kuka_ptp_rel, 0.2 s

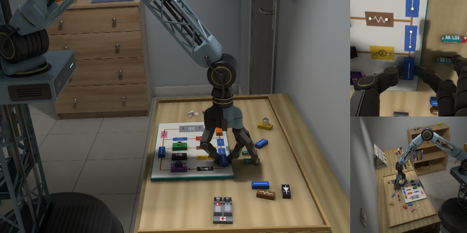R joints 35 50 14 93 -17 39 -10, 712 -308 48, 0 0 -100, 100 -5 0, 15, tips 0 -20 175, 30 95 176, 0 19 178, -30 94 176. Torso joints 488. Base. Camera 578 -1379 708, -1 90 -43, 100 -2 -6

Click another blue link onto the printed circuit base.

GRIP(0.4)
SET_thumb({thumb_x 0.0, thumb_y -5.3, thumb_z 2.3})
SET_middle({middle_x 0.0, middle_y 8.8, middle_z 3.5})
